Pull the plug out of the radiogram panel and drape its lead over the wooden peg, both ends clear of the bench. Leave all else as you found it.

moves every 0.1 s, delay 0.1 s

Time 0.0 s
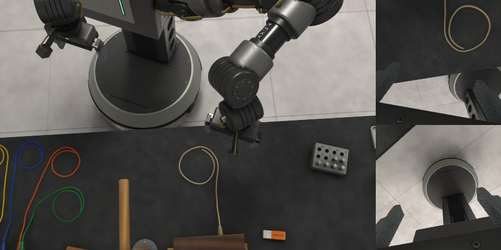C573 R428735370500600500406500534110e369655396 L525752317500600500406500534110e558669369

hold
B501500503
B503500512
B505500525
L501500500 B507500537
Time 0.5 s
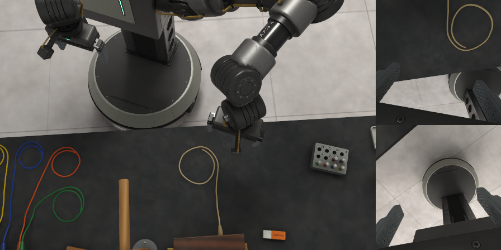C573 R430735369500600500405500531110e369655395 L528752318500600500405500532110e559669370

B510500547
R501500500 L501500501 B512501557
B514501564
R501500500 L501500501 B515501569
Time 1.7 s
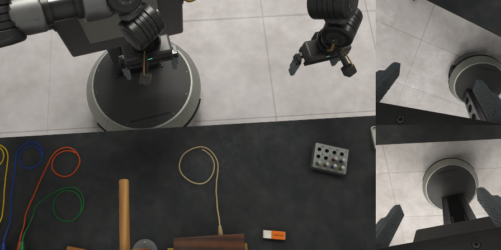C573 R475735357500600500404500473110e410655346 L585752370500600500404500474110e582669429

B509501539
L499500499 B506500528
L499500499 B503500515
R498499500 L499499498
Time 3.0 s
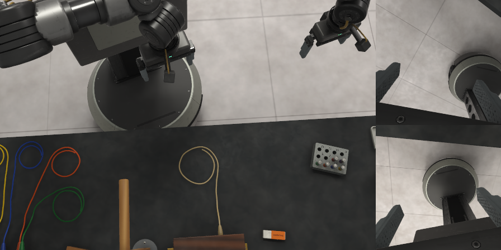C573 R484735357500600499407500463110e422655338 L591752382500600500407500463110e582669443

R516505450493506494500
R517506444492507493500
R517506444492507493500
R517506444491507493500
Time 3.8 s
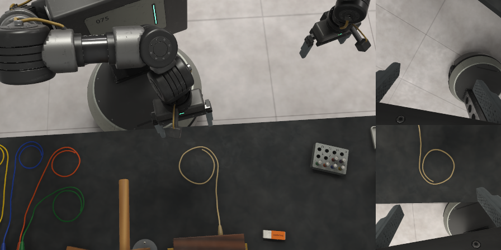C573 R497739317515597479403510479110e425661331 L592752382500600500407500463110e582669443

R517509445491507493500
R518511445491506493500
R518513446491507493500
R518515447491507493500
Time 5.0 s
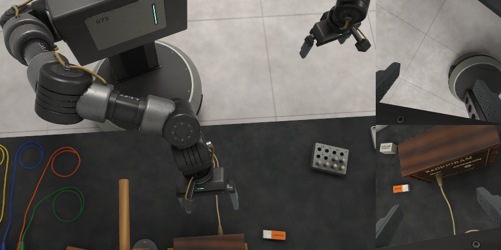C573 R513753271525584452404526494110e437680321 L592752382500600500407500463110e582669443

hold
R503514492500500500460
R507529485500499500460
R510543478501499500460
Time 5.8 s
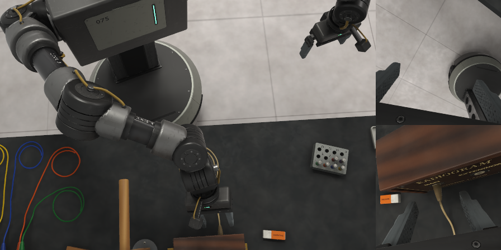C573 R518772261525584452404526494055e444696316 L592752382500600500407500463110e582669443

R503513492499500500500
R501506496
hold
hold
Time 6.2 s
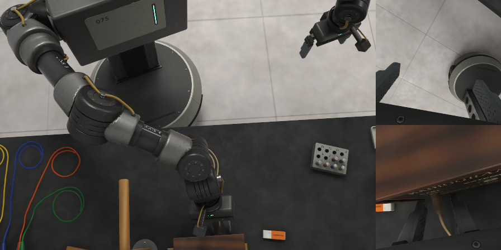C573 R519778258525584452403525494036e447702316 L592752382500600500407500463110e582669443

hold
R500499500500500500464
hold
hold
hold
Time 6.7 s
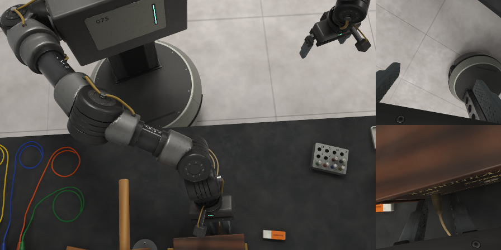C573 R519778257525584452404526494026e447702316 L592752382500600500407500463110e582669443

hold
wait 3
R499500503
R499500506
R499500512
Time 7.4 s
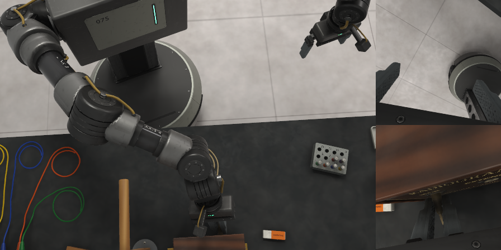C573 R519778258525584451404526494012e447702316 L592752382500600500407500463110e582669443

R499500517
R499500515
hold
hold
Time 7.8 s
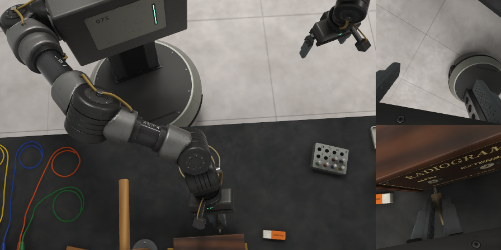C573 R519778262525584451404526494012e446700316 L591752382500600500407500463110e582669443

hold
hold
R498490507500504498500
R497480512499509496500
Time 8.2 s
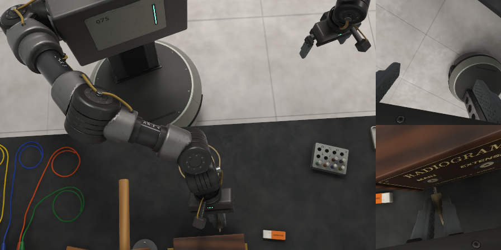C573 R519778262525584452403525494012e446700316 L592752382500600500407500463110e582669443

R495465514499514494500
R493456513499516493500
R492449508498518492500
R491449502498519491500
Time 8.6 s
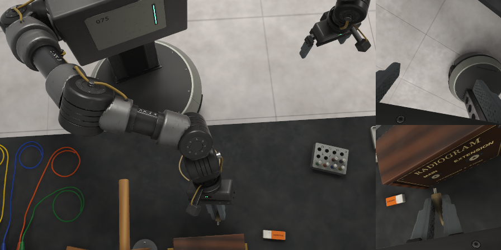C573 R517766267523581447406533509012e444691319 L592752382500600500407500463110e582669443

R491448497498519491500
R490448494497518490500
R490448493497518490500
R488448491497518489500
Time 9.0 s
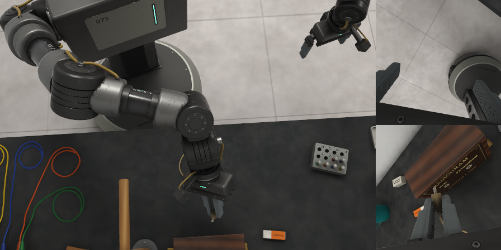C573 R514746267519577439416545531012e443682324 L592752382500600500407500463110e582669443

R487449491496517489500
R486450490496516489500
R484450490496516488500
R482450489496516487500e494480516
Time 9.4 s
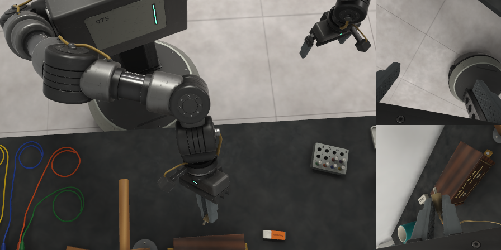C573 R509725263515571431434558547012e441674329 L592752382500600500407500463110e582669443

R479451489495516487500e492480515
R476451490495515487500
R473454491495515487500e485481510
R471456490495514486500e483480511
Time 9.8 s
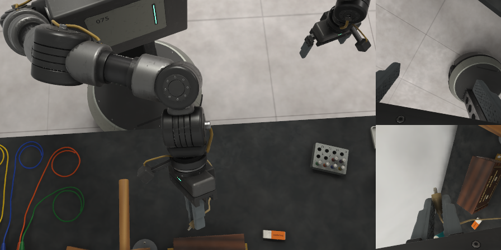C573 R501705259511565425457572555012e437667334 L592752382500600500407500463110e582669443

R468458491494514486500
R465458492494513485500
R461462493494513485500e468479506
R456467493495513484500e463479505
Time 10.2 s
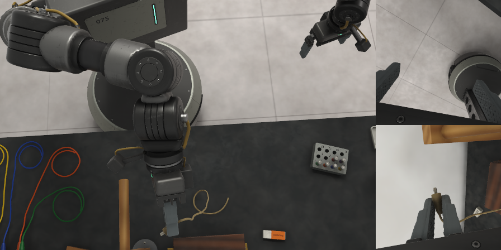C573 R489688255508557418483582555012e429659337 L592752382500600500407500463110e582669443

R453475494496512484500e458483501
R451484494498511484500
R450496495499511483500
R450506496501511482500e448494493
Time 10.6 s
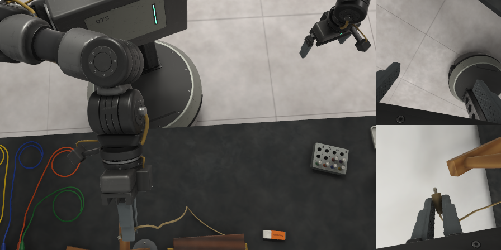C573 R470677253506551414511585551012e412652338 L592752382500600500407500463110e582669443

R453517497501510482500e450496495
R457525498502510483500e453501492
R463532499502510483500e457508487
R466537499502511482500e462512485
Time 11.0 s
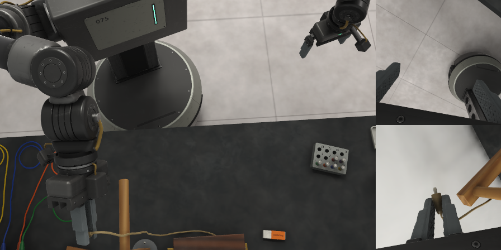C573 R451683252506550413539579548012e392651335 L591751382500600500407500463110e582669443

R471542500501511482500e467514485
R476543501501510482500e474515484
R482546502501510483500e482516483
R488549503502510482500e490516482
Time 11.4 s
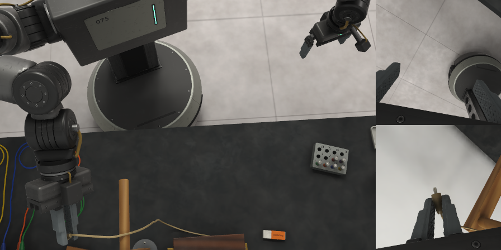C573 R439699251506550413564565542012e378656328 L591752382500600500407500463110e582669443

R494550504502511482500
R499551504502511482500
R505553505501509485500e519512484
R511554506501507487500e530508488
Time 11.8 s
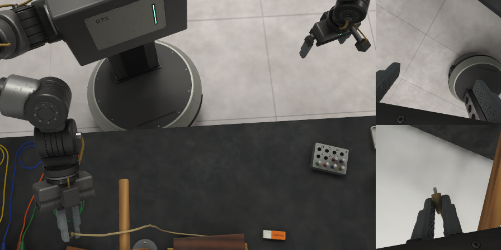C573 R436719253506550414583546532012e377663321 L591752382500600500407500463110e582669443

R517555507501506489500e539512486
R521554508501506490500e544519482
R524554508501506490500e549524481
R527552507501506490500e552527483
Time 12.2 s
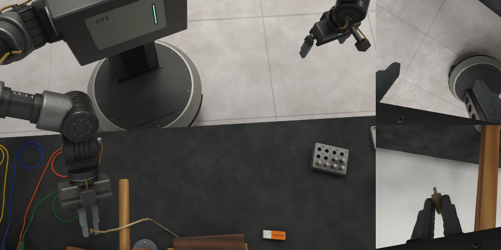C573 R442740255506550414592531524012e391668315 L592752382500600500407500463110e582669443

R527546507500505491500e549528487
R525539507500504493500e544526492
R521532506501503494500e539518499
R516524504500503495500e534509504
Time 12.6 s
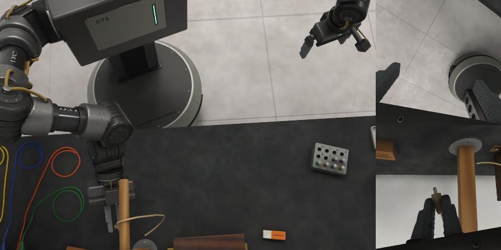C573 R453759258506550414597519518012e411679309 L592752382500600500407500463110e582669443

R509514503e520504503
Re508501502
hold
hold
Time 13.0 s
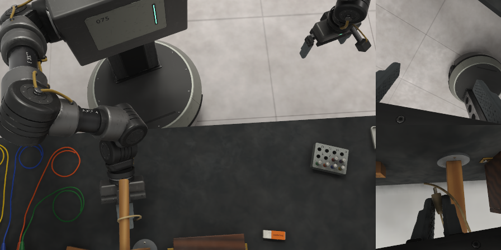C573 R457766259506550413598515515012e420681310 L592752382500600500407500463110e582669443

hold
hold
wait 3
R500500500500500500527
hold
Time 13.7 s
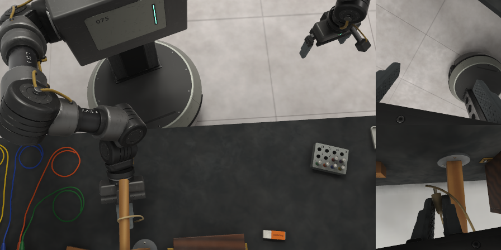C573 R457766259506550414598515515012e420681311 L592752382500600500407500463110e582669443

hold
hold
hold
hold
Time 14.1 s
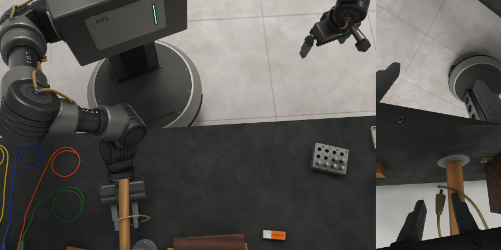C573 R457766259506550414598515515039e420681311 L592752382500600500407500463110e582669443

R499499501
R499496506
R499491514
R499484526e514476524
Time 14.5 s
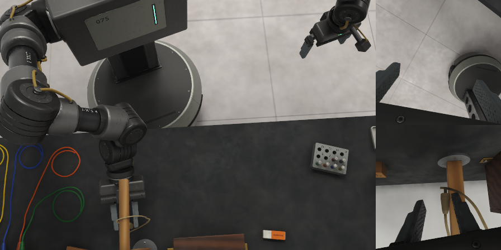C573 R457765260506550414598515515039e420681311 L592752382500600500407500463110e582669443

R498479535e519468534
R498477539e520466540
R498478538e518467543
R497481532e514472539
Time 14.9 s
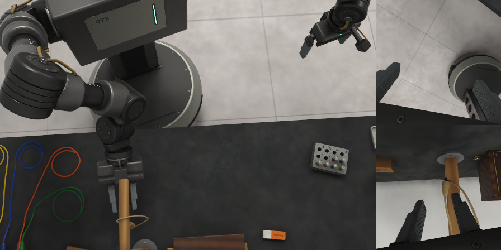C573 R456758272506550413598515516039e426670323 L592752382500600500407500463110e582669443

R497486525e508480529
R499492514e503490514
Re500496505
R500500500
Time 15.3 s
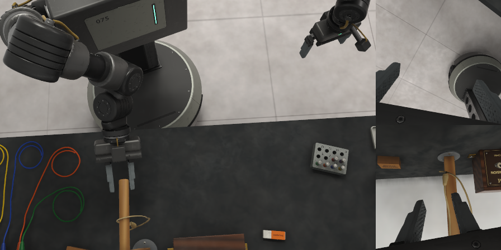C573 R455752283506550413598515515039e430662335 L592752382500600500407500463110e582669443

hold
hold
hold
hold
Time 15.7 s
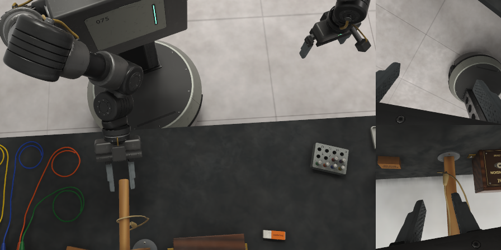C573 R455752283506550414598515515039e430662335 L592752382500600500407500463110e582669443

hold
hold
hold
hold
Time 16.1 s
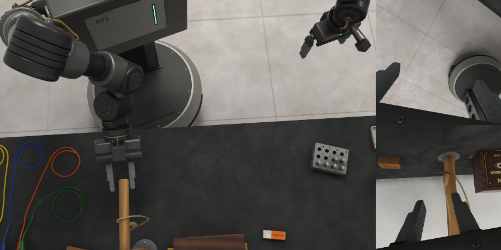C573 R455752283506550414598515515039e430662335 L592752382500600500407500463110e582669443

hold
hold
hold
hold
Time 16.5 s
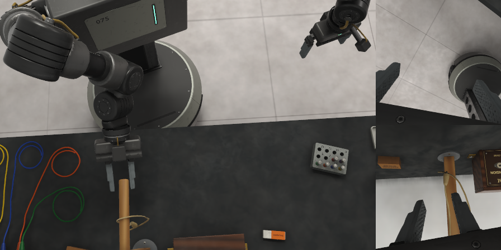C573 R455752283506550414598515515039e430662335 L592752382500600500407500463110e582669443

hold
hold
hold
hold
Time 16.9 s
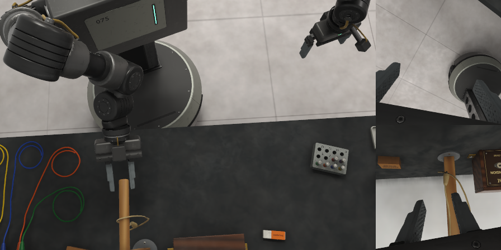C573 R455752283506550414598515515039e430662335 L592752382500600500407500463110e582669443

done
